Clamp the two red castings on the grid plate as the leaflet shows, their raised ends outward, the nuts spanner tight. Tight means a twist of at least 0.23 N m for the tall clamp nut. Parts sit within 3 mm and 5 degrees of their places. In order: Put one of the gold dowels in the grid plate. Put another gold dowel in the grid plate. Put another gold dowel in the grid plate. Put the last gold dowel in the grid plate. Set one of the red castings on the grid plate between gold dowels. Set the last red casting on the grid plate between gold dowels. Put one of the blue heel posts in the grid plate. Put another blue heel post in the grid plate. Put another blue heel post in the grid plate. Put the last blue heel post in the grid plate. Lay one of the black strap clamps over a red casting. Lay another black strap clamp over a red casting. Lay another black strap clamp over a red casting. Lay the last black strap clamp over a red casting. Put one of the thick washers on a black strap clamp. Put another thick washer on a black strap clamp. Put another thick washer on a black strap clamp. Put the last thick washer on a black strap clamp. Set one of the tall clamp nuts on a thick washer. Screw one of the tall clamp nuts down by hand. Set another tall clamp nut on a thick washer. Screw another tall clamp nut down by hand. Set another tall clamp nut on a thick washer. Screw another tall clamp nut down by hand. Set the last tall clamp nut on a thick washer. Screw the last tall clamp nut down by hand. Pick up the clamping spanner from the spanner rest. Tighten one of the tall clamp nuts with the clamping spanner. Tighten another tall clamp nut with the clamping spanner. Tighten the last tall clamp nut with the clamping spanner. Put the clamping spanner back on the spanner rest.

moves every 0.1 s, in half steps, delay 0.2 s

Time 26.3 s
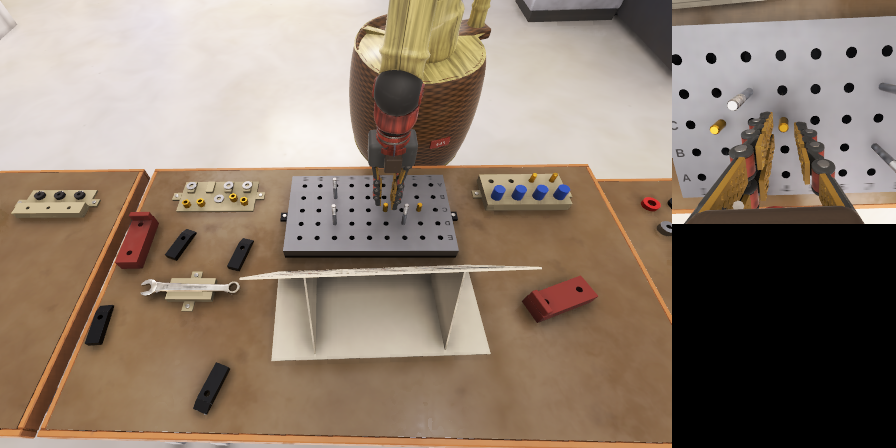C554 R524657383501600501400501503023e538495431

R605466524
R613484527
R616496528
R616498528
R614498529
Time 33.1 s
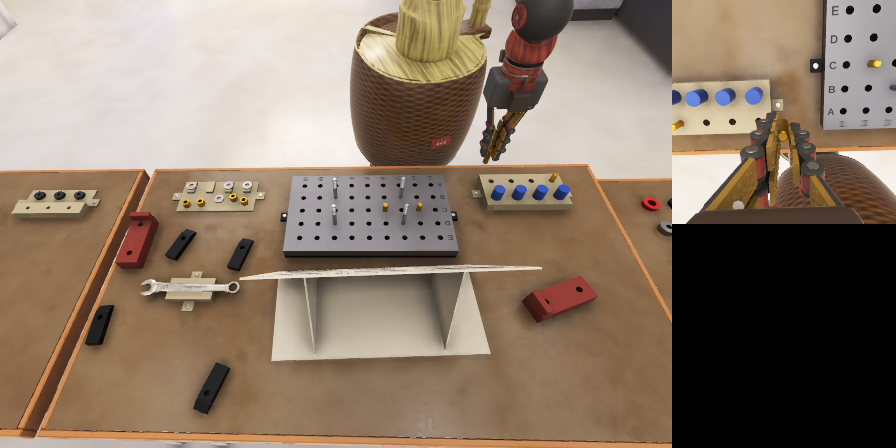C554 R580637398503600501400503503009e563481455

R384498482
R384498482
R384496482
R387496484
R387496484
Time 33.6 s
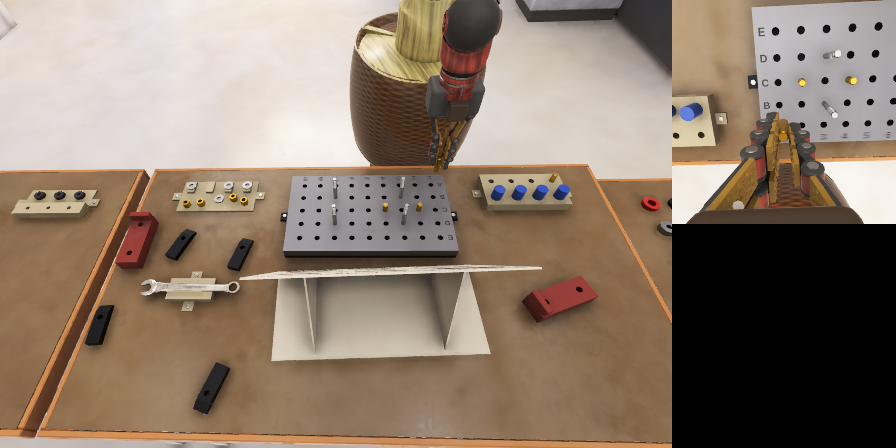C554 R549637392502600500400502503009e553482453

R387498484
R386500482
R387506484
R393514484
R414538488
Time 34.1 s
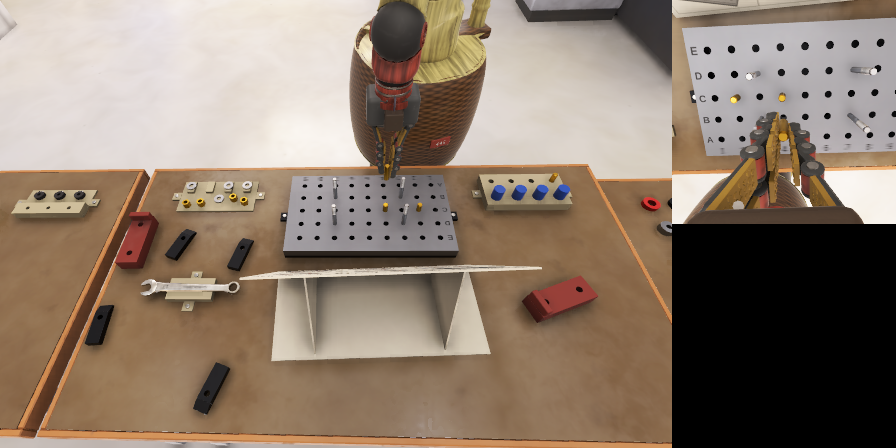C554 R520638386502600500400502503009e542484447

R439562492
R469574498
R490568500
R500552502
R503536504
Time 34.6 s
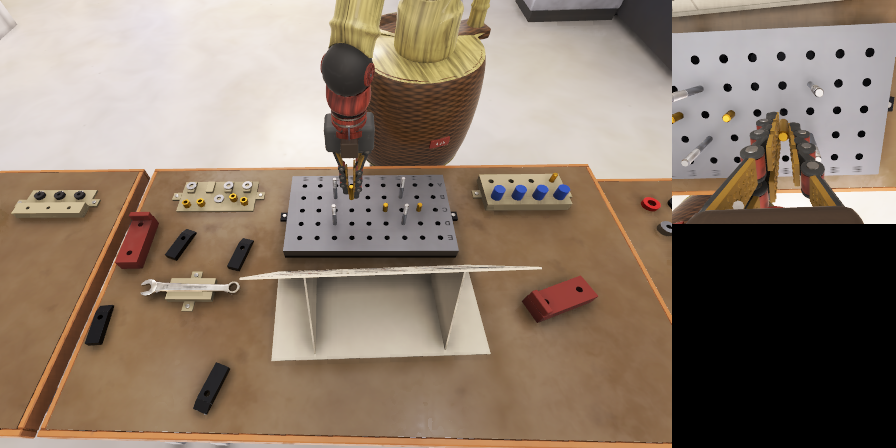C554 R503651383502600501400502503009e529493436

R501518504
hold
hold
hold
hold
hold
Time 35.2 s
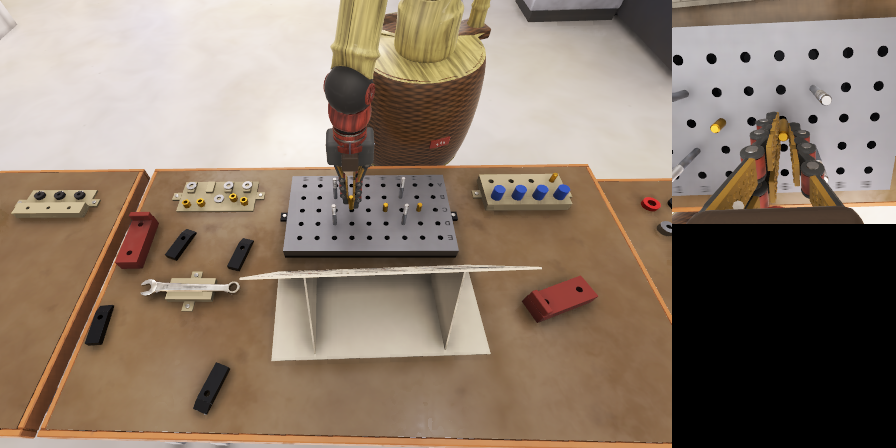C554 R503658383501600500400501503009e527498431

R505496503
hold
R505496503
hold
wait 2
R500500502
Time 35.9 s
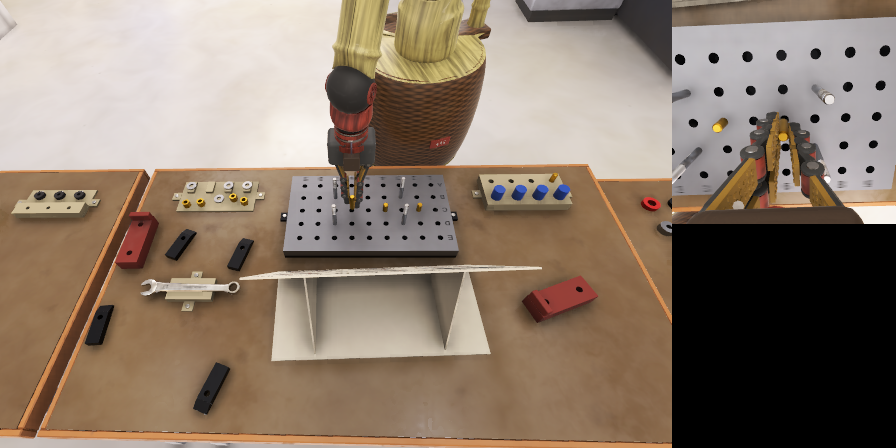C554 R504658384501600500400501503009e527498431

R500504502
R500506500
R500508500
R500508502
R501508504
R500508502
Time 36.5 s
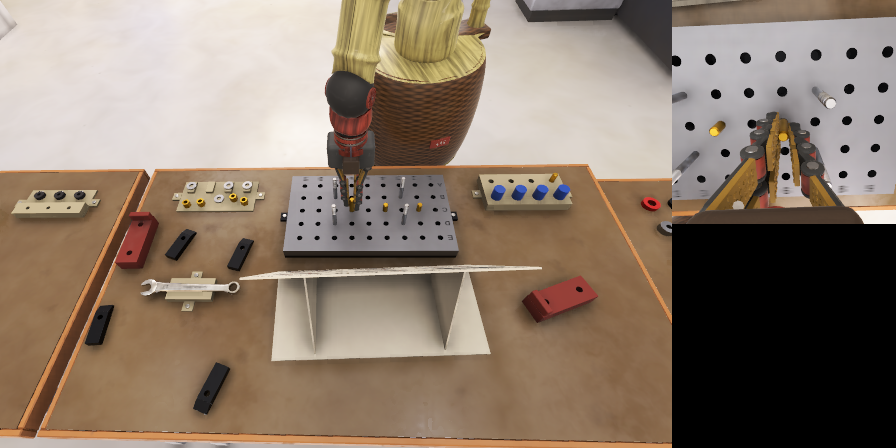C554 R504660383501600500400501503009e527499430

R502508502
R502508502
R500508502
R501508504
R501508504
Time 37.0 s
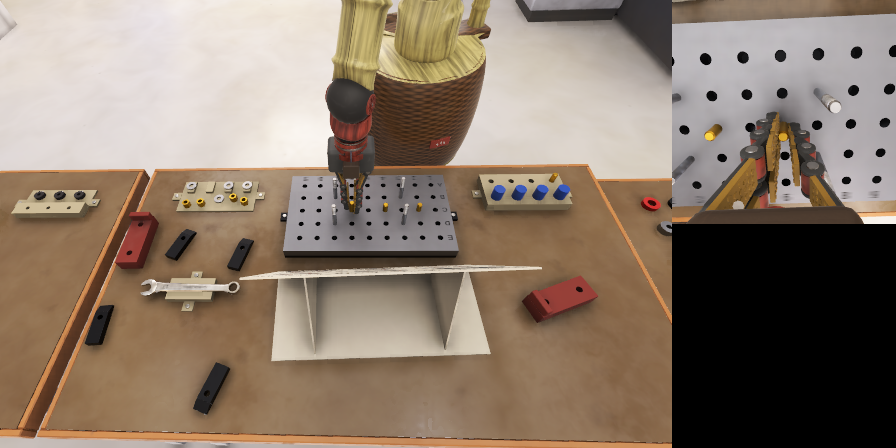C554 R504663383501600500400501503009e526501428

R502508502
hold
hold
R500496502
hold
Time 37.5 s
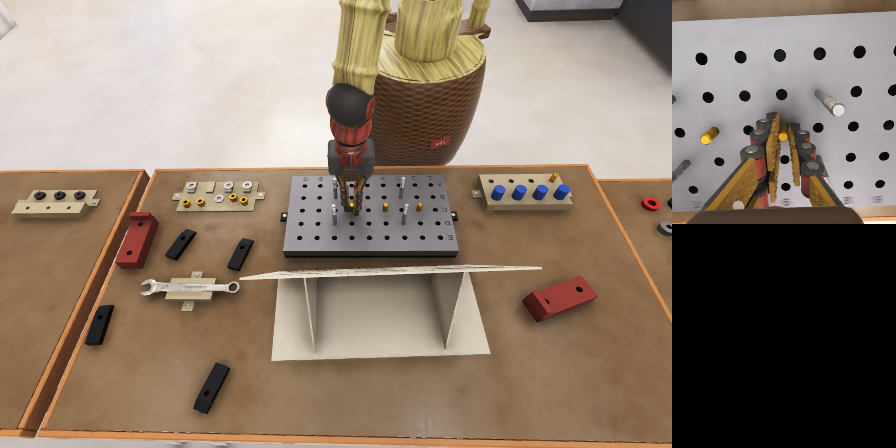C554 R504665383501600500400501503009e525502427

hold
hold
R502498502500500500514
hold
hold
hold
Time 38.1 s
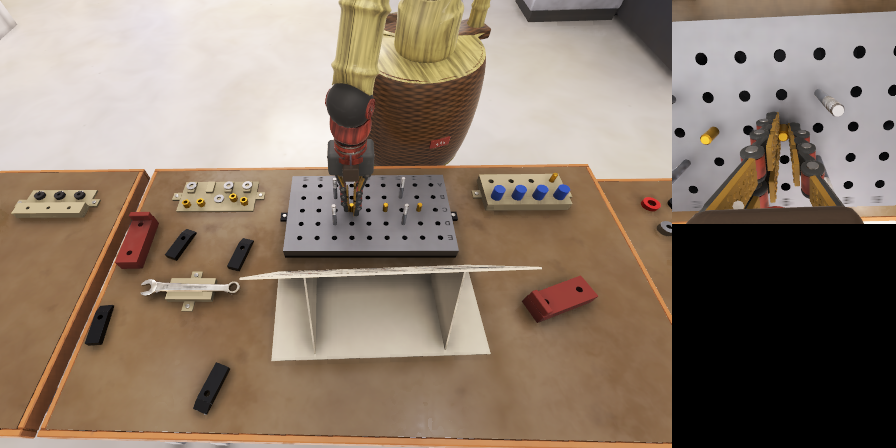C554 R504665383501600500400501503009e525502427

hold
hold
hold
hold
R501494504
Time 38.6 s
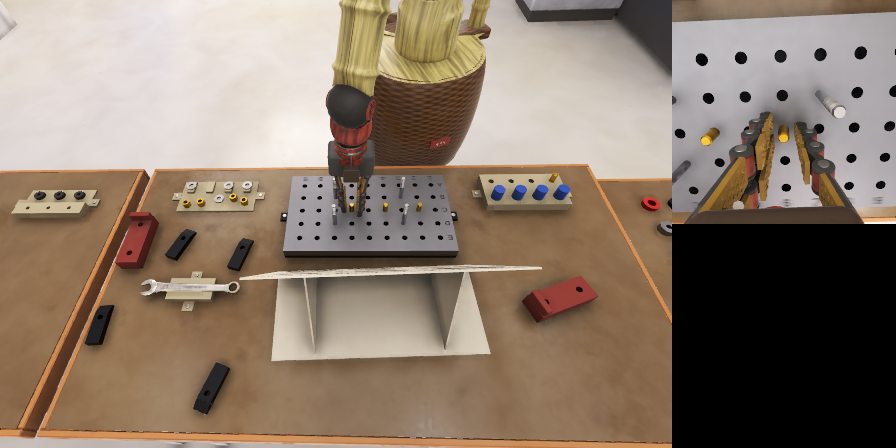C554 R504665383501600501400501503023e525502427

R501478504
R501456504
R503426504
R509406504
R538410509
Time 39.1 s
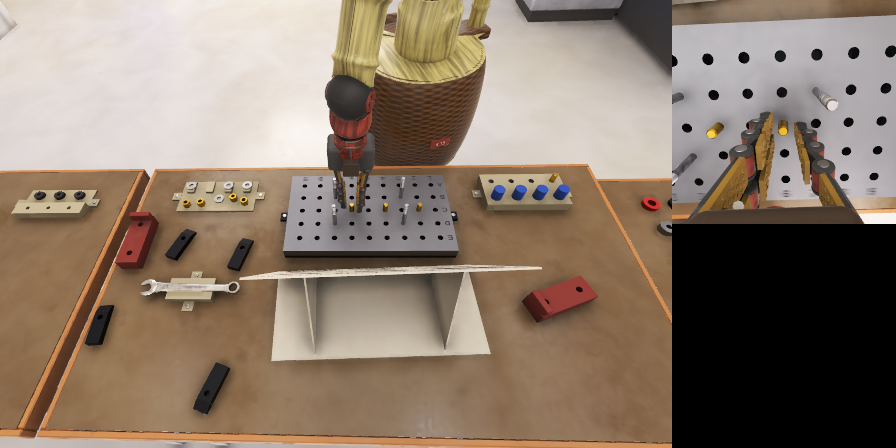C554 R504660383501600500400501503023e526500429

R572432514
R600462519
R611482517
R616494518
R614498520
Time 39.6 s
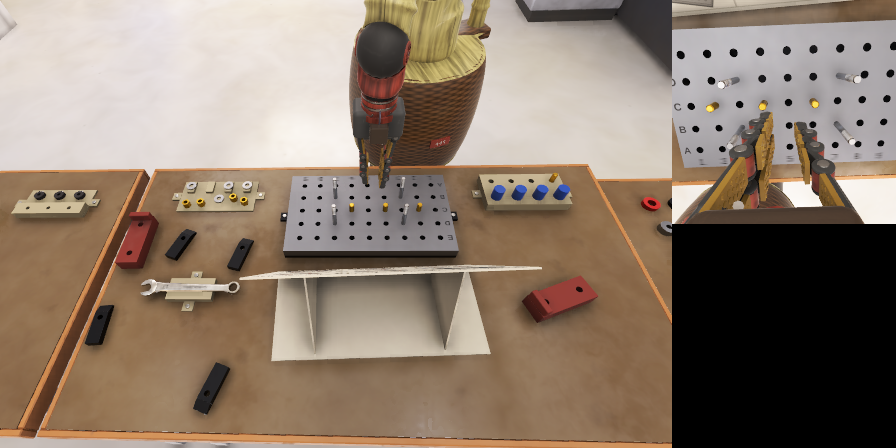C554 R519643386500600500400500503023e538488442

R614500522
R614500522
R614498520
R614498518
R614498520
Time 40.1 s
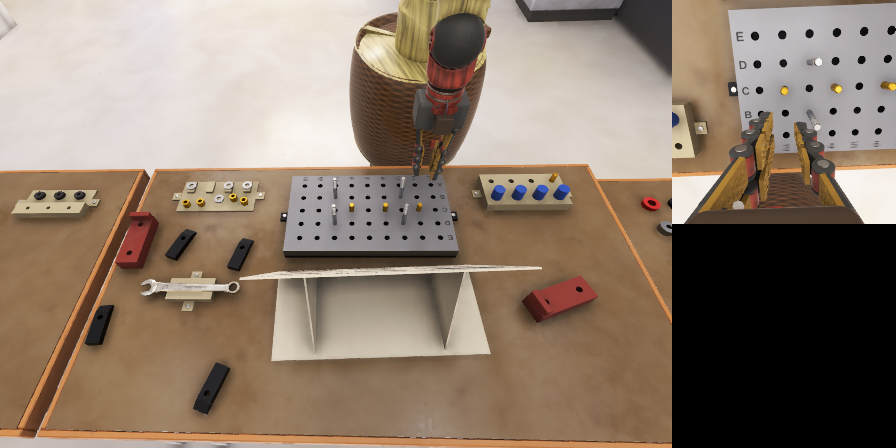C554 R548643391499600500400499503023e551485447

R614498520
R614498518499502496500
R614498518
R614498518
R614498520
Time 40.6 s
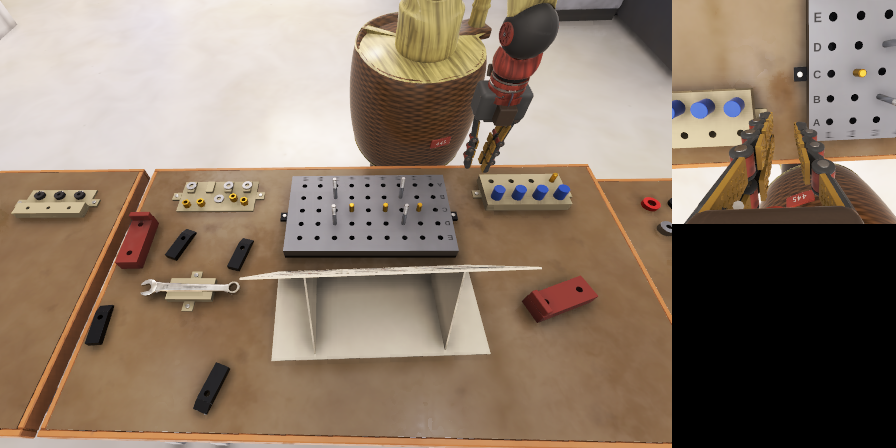C554 R577643395499600500400499504023e563484449

R614498518
R612498519
R612500519
R612502519
R605516518
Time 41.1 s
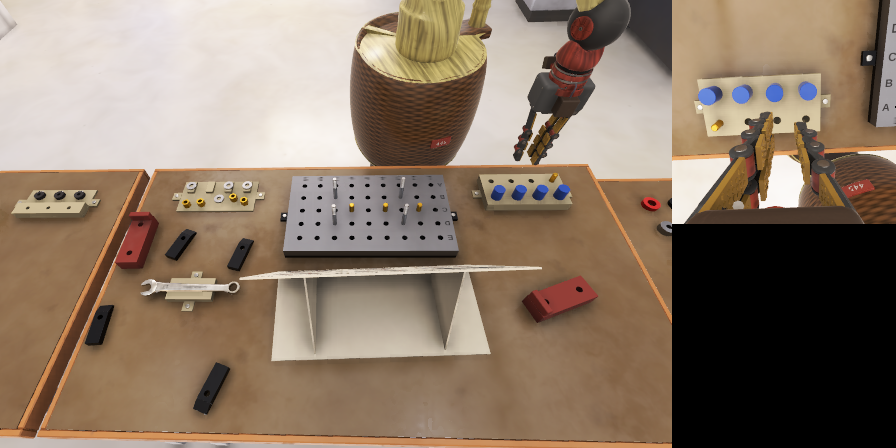C554 R606643400499600500400499504023e575485450

R597530518
R572548514
R547556509
R520552506
R507538503
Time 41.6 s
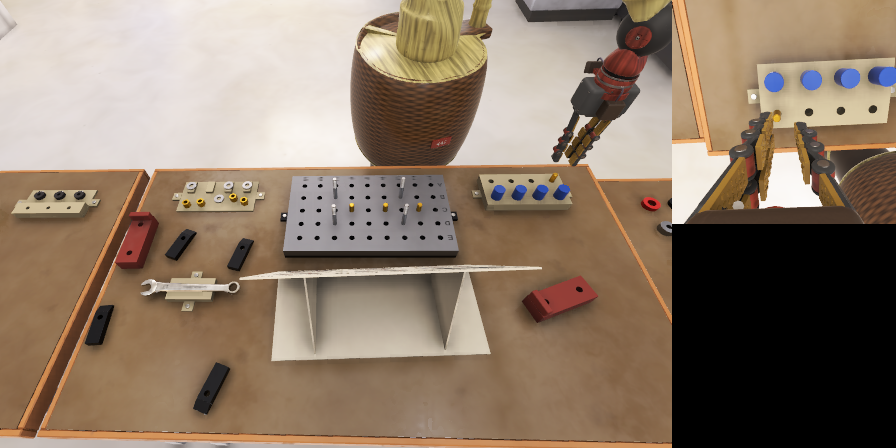C554 R629650404499600500400499504023e590491447

R498522502
R498508502
hold
hold
hold
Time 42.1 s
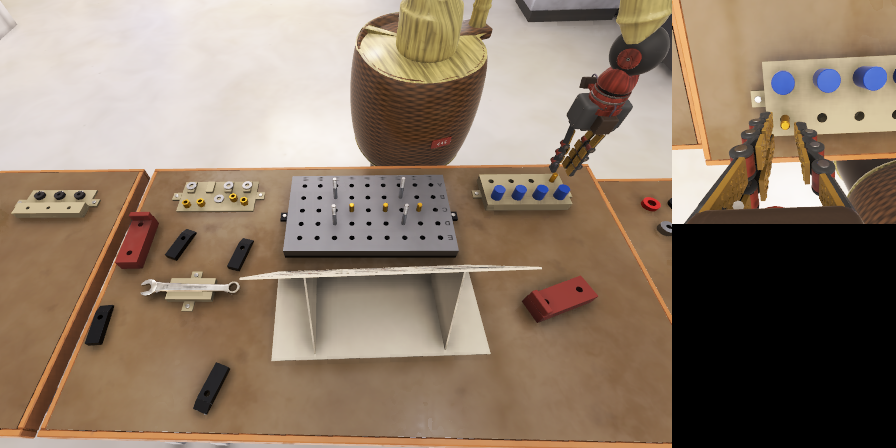C554 R631658404500600500400500504023e595496442

hold
R496498501
R494498501
R494496501
hold
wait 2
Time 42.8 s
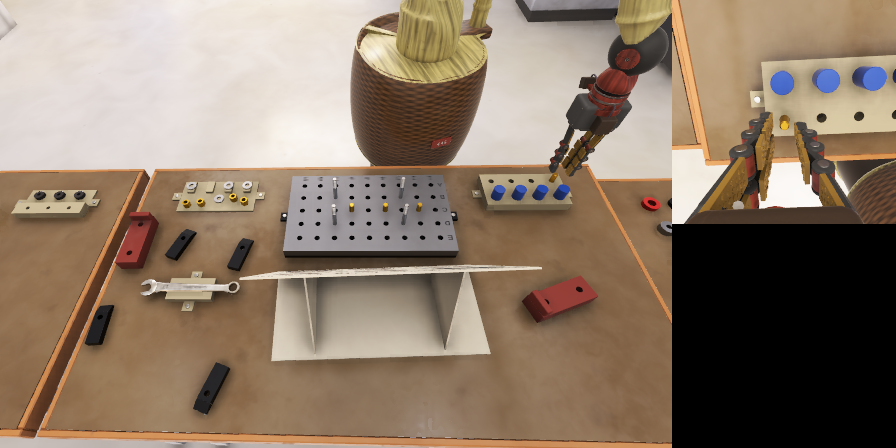C554 R631658404500600500400500504023e595496442

R496510503
R496522503
R496530503
R498528500
R498522502
R496516503
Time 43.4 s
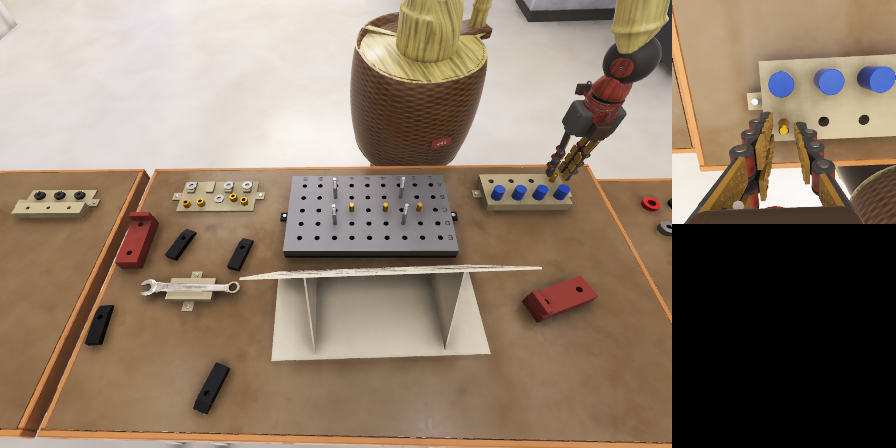C554 R631663404500600500400500504023e597499440

hold
R496500503
hold
hold
R498496500500500500485
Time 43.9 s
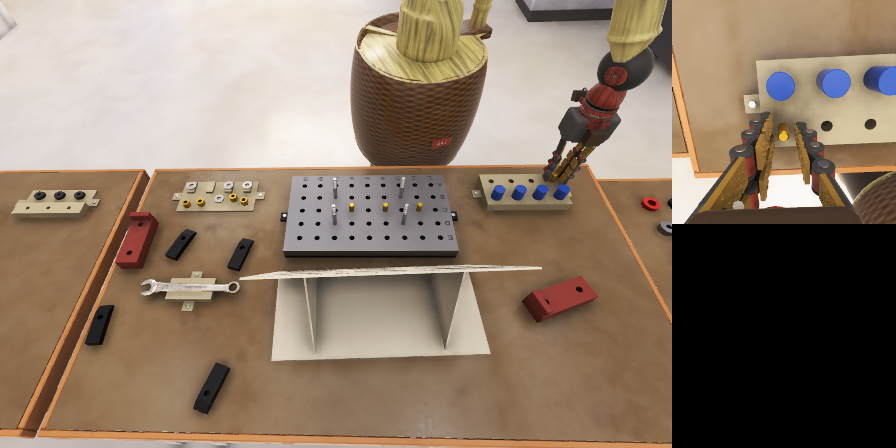C554 R631666405500600500400500504023e599502438

hold
hold
hold
hold
hold
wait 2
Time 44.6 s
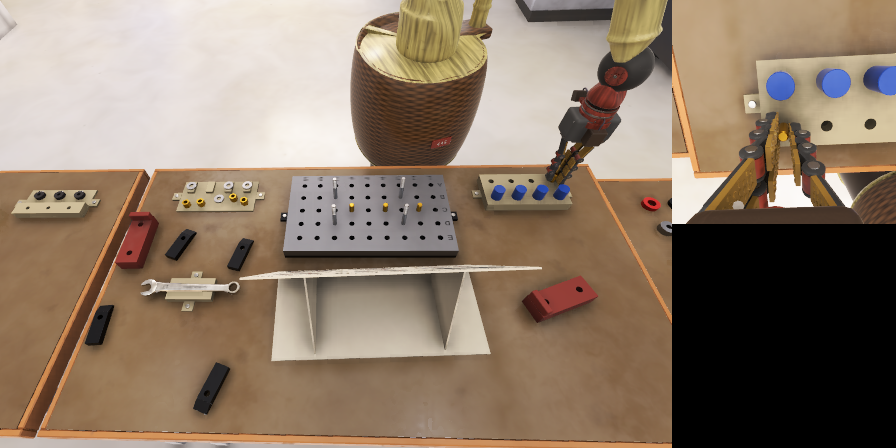C554 R631666405500600500400500504010e599502438

R498498500500500498497
hold
hold
hold
hold
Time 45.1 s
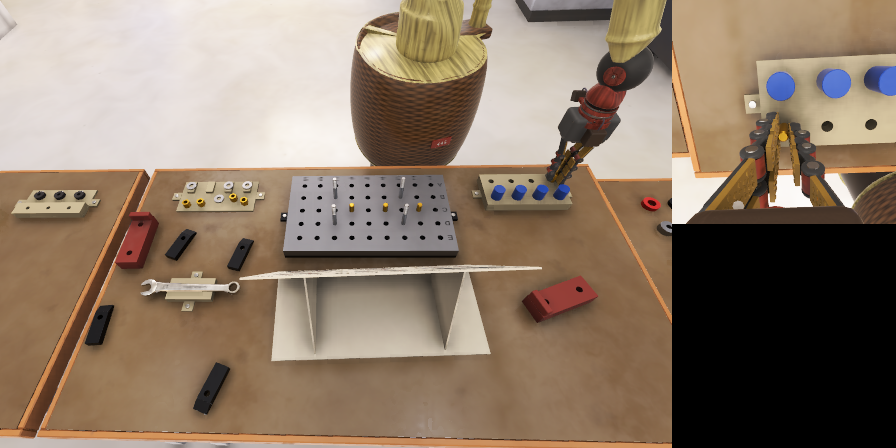C554 R631666405501600500400501504009e598502438

hold
hold
R498472502
R496444503
R492410502
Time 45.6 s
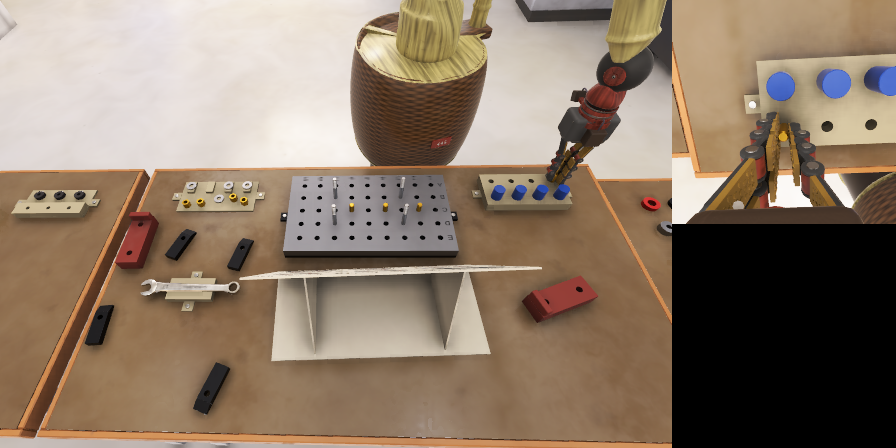C554 R631666405501600500400501504009e598502438

R482396502
R460394496
R433410493500500502500
R408438488
R391466487
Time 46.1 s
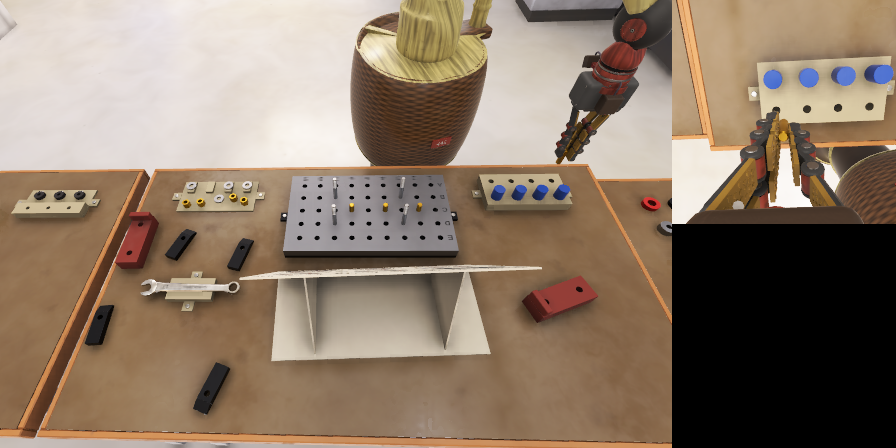C554 R626643404502600500400502504009e587489449

R383486484
R379494485
R379498487
R379498487
R379498487
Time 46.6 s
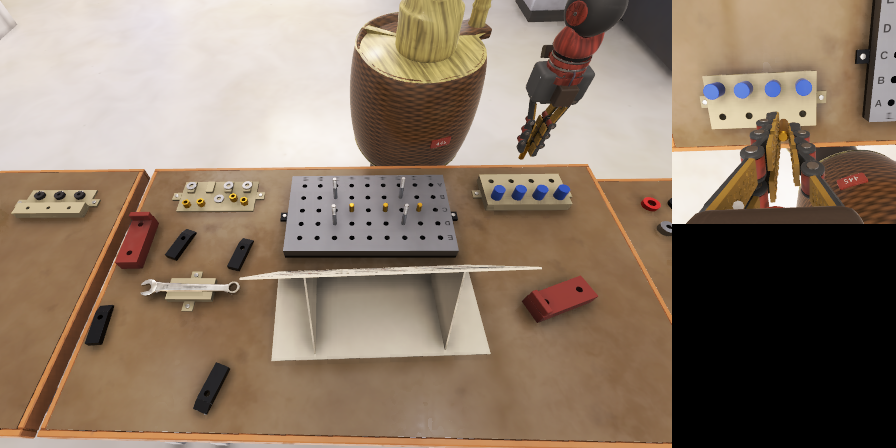C554 R598637400502600500400502504009e571482455

R379498487
R379498487
R379498485
R379498487
R379498487
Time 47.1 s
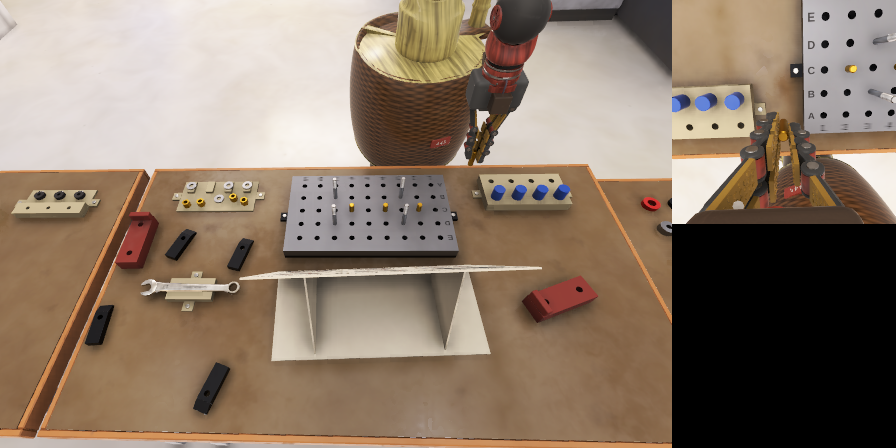C554 R568637396503600500400503504009e560481455

R379498487
R379498485
R379498487
R379498485
R381498487501500504500
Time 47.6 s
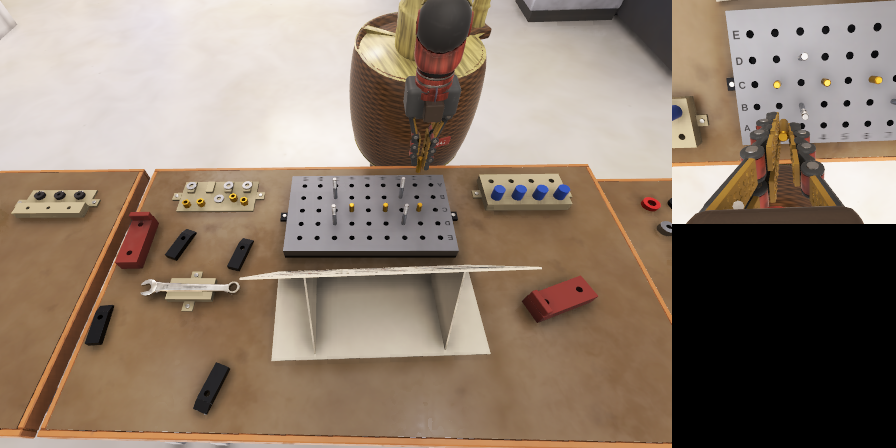C554 R538637392503600500400503504009e549482452

R381498487
R381498487
R381498487
R381502487
R386512488
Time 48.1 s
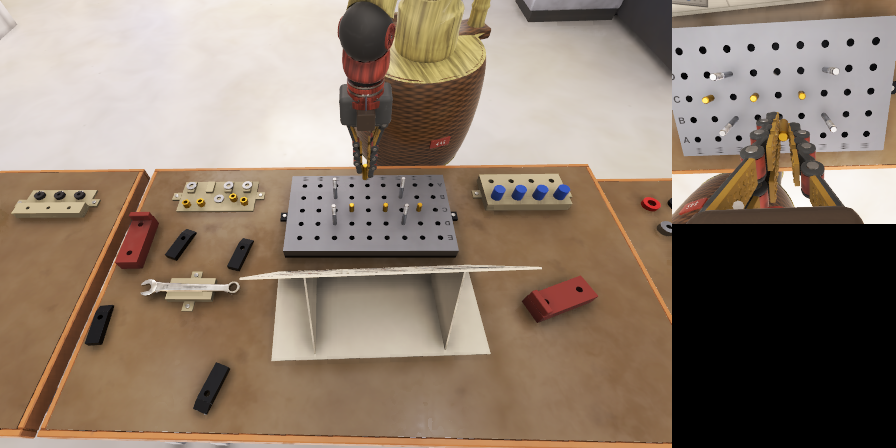C554 R508637387503600500400503503009e537485447

R404536490
R429560492
R463574497
R488572500
R500558502
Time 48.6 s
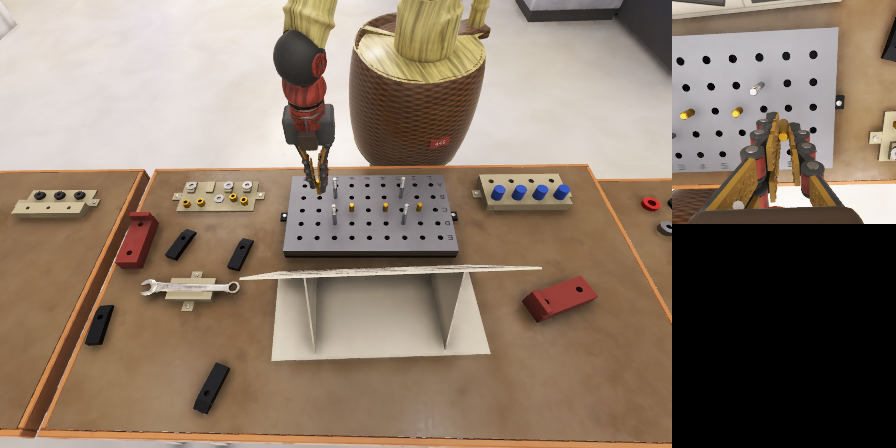C554 R484647384502600500400502503009e522493439

R501540504
R498518502
hold
hold
R503498504
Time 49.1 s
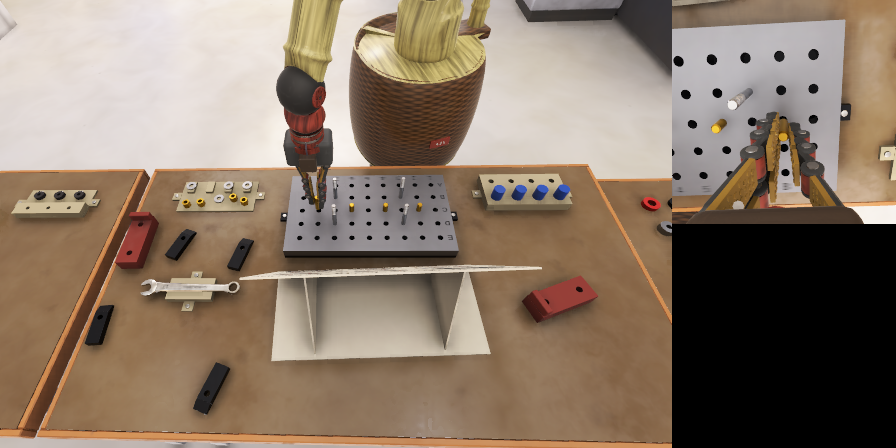C554 R483658384501600500400501504009e516501432

hold
R502502502
R502506500
R502508502
R500508502
R500508502
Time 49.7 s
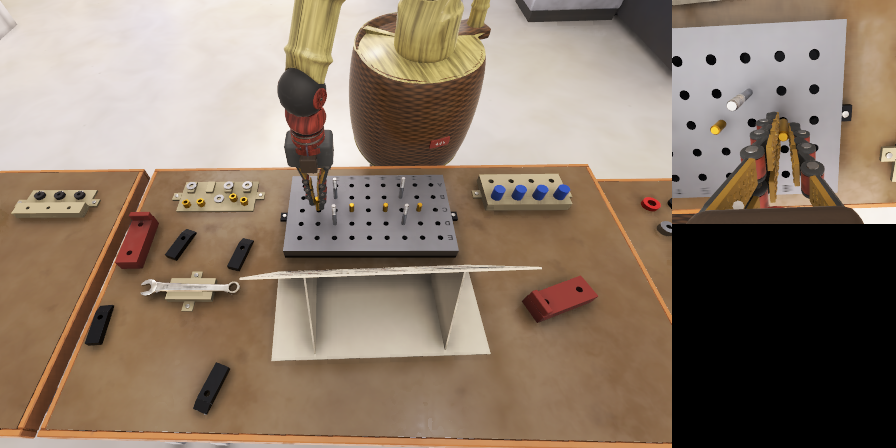C554 R484659384501600500400501504009e516502431

R500508502
R500508502
R500508502
R500508502
R500508502
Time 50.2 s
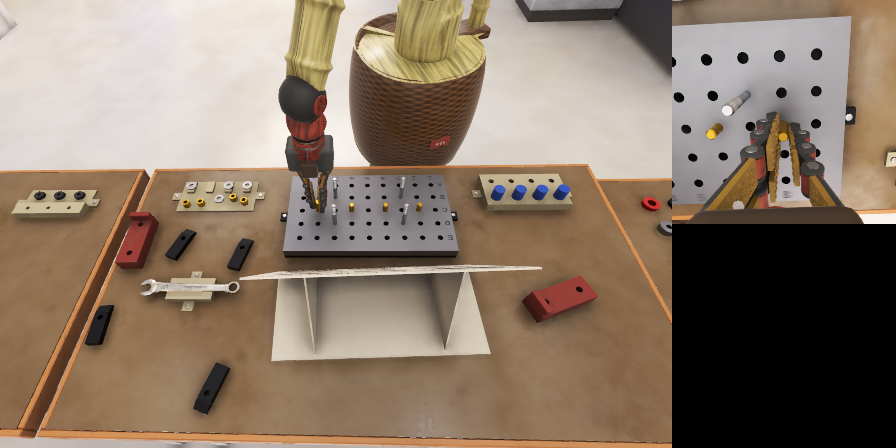C554 R484662384501600500400501504009e515504430

R500508502
R500508502
R500506502
hold
hold
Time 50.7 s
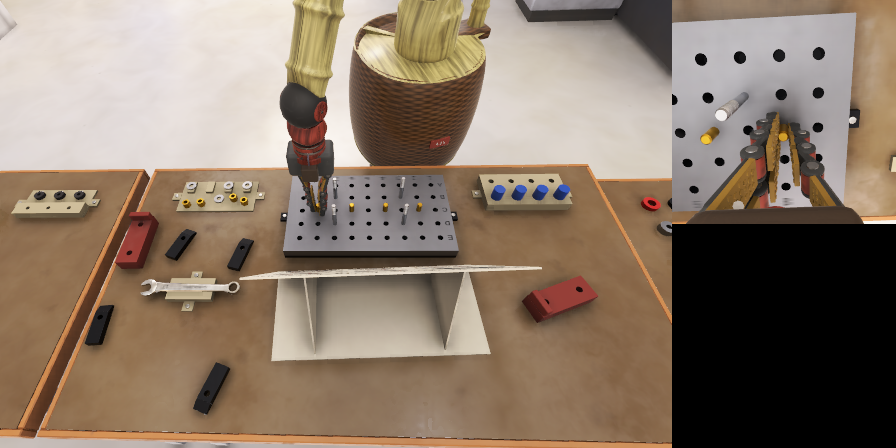C554 R484665384501600500400501504009e514505428

R500498502
hold
hold
hold
R501496504
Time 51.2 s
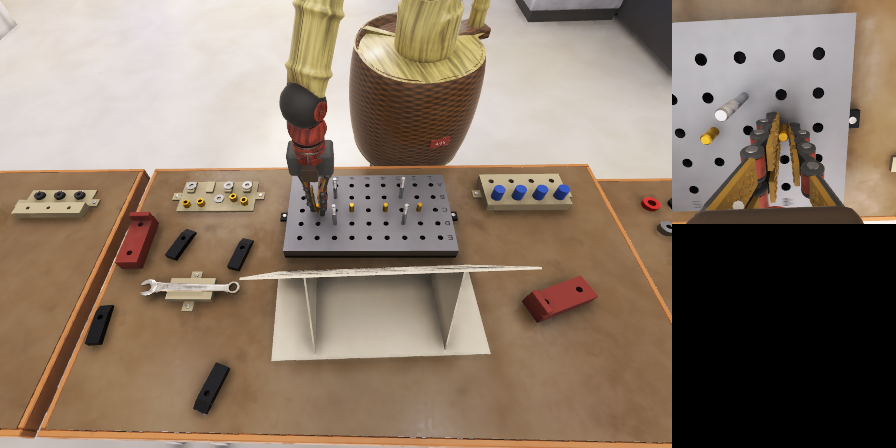C554 R484665384501600500400501504009e514505428

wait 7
R500496502500500500514
hold
hold
hold
hold
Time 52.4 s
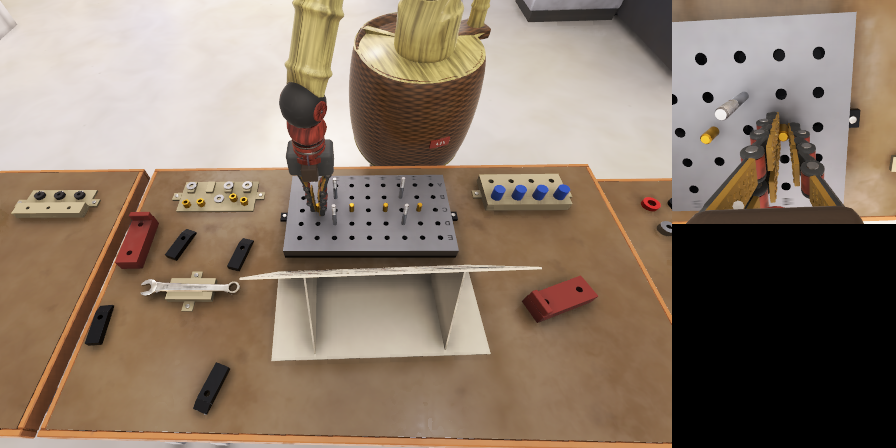C554 R484665384502600500400502504009e514505429

hold
hold
R503484504
R502464502
R502434502500498502500
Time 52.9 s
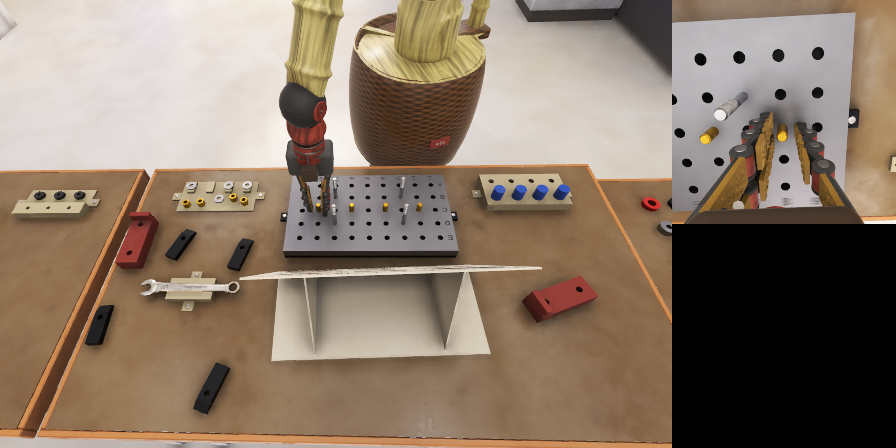C554 R483665384501600500400501504023e514505429

R507408503500496502538
R531404494500486500500
R572424484500470498500
R603456476500458500500
R619480471500452500500
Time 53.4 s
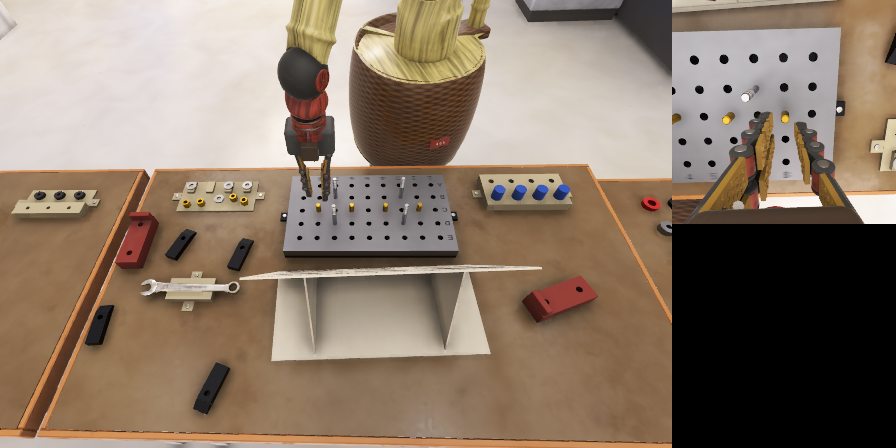C554 R486649383500600500400500499023e521495437

R621492470502452498500
R621496470502452498500
R621498472500452498500
R623498474500452498500
R623498474500454498500
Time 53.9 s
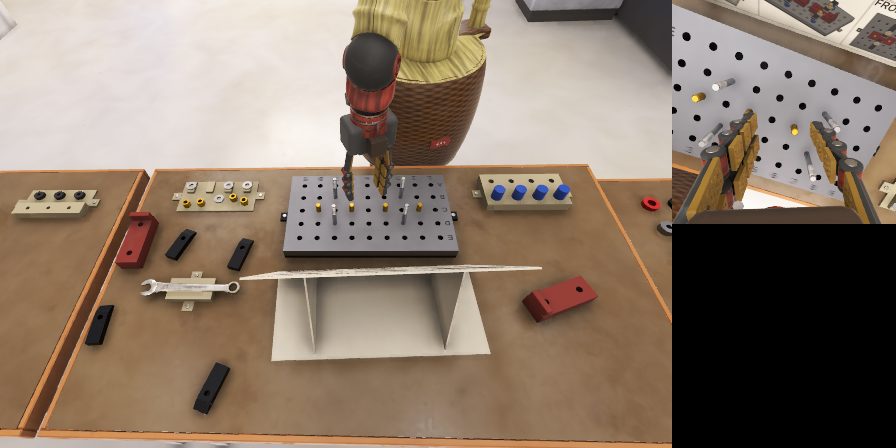C554 R514643376500600500408500461061e537490437

R621498470499454496500
R621500470499452496500
R620498468499452496500
R619498464500452498500
R618496456500452498500
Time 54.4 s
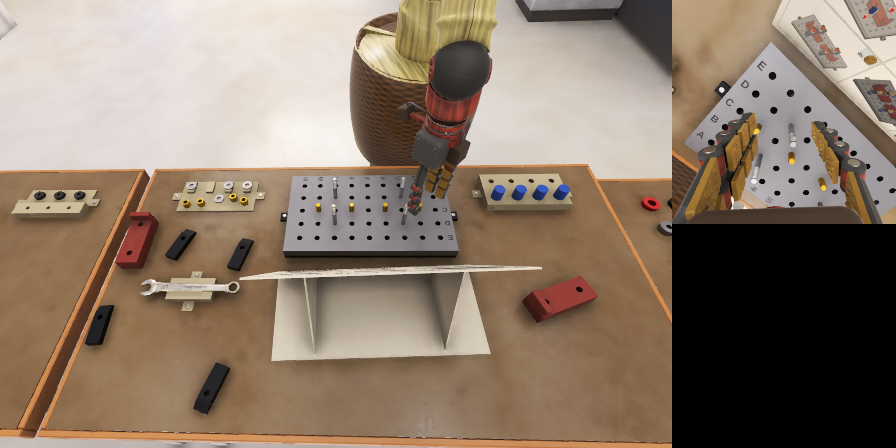C554 R545643368500600500432500427061e550490433

R612498447500452498500
R606498436499452496500
R598498426499452496500
R590498417500454498500
R582498408498454498500
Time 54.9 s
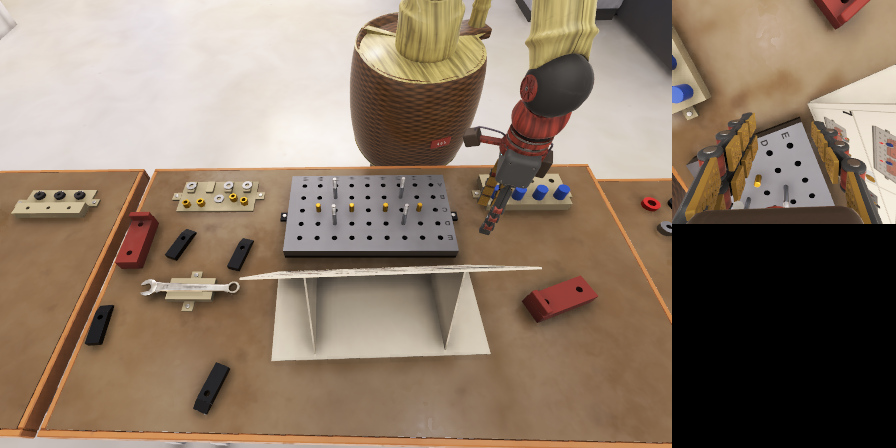C554 R574643356500600501468500405061e563495426

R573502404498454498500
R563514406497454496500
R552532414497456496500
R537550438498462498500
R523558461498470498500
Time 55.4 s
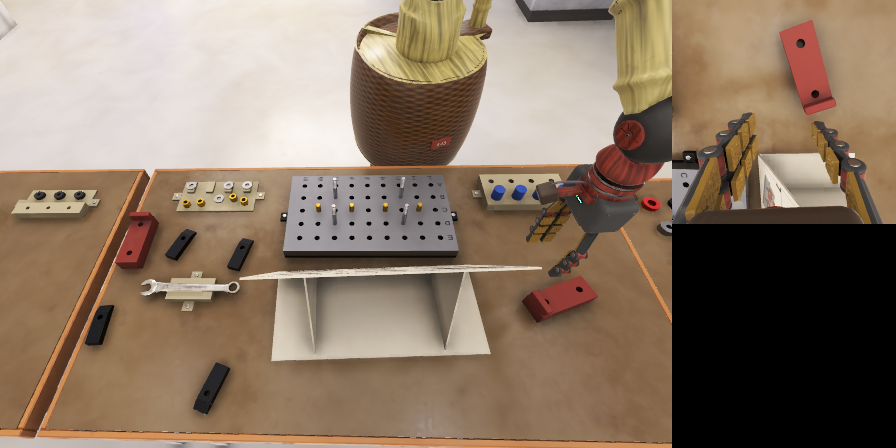C554 R595644333500600501508501400061e574506411

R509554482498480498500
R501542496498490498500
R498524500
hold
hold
